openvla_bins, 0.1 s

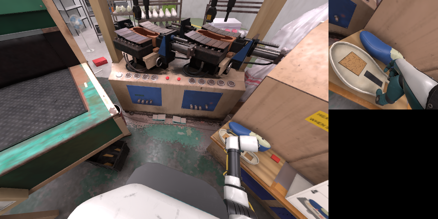R 505 249 707, 11 72 68, 81 -46 36, 37, tips 15 13 115, 15 86 120, 6 43 74, -10 40 66, -21 40 59. Base. Head 19 50. Camera 1478, -1 -63 -78

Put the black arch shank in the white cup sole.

136 134 120 134 125 130 129 127 129 128 128 128 128 128 128 128 128 128 128 128 128 128 128 128 128 128 128
